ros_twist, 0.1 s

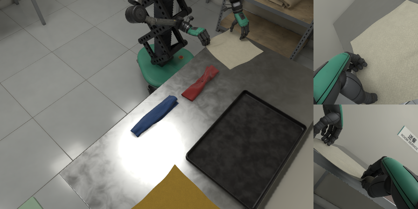R 443 -116 7, 71 6 -70, 69 7 72, 0, tips 15 47 121, 21 57 126, 4 55 125, -13 52 122, -28 53 109. L 541 73 19, -4 -2 -100, -98 17 3, 72, tips 15 -3 124, 21 -91 125, 4 -90 125, -13 -91 122, -28 -93 108. Base. Camera 1024 -1214 1042, -39 42 -82, 73 68 0

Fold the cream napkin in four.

right_twist: {linear: {x: 0.000, y: 0.000, z: 0.000}, angular: {x: 0.00, y: 0.00, z: 0.00}}
right_gripper: {position: 0.000}
right_thumb: {thumb_x: 0.000, thumb_y: 0.000, thumb_z: 0.000}
right_index: {index_x: -0.003, index_y: -0.010, index_z: -0.006}
right_middle: {middle_x: 0.000, middle_y: 0.000, middle_z: 0.000}
right_ring: {ring_x: 0.000, ring_y: 0.000, ring_z: 0.000}
right_little: {little_x: -0.001, little_y: -0.010, little_z: 0.000}
left_twist: {linear: {x: -0.029, y: 0.013, z: 0.000}, angular: {x: -0.01, y: 0.00, z: 0.15}}
left_gripper: {position: 0.073}
left_thumb: {thumb_x: 0.000, thumb_y: 0.000, thumb_z: 0.000}
left_index: {index_x: 0.000, index_y: 0.000, index_z: 0.000}
left_middle: {middle_x: 0.000, middle_y: 0.000, middle_z: 0.000}
left_ring: {ring_x: 0.000, ring_y: 0.000, ring_z: 0.000}
left_little: {little_x: 0.000, little_y: 0.000, little_z: 0.000}
cmd_vel: {linear: {x: 0.000, y: 0.000}, angular: {z: 0.00}}
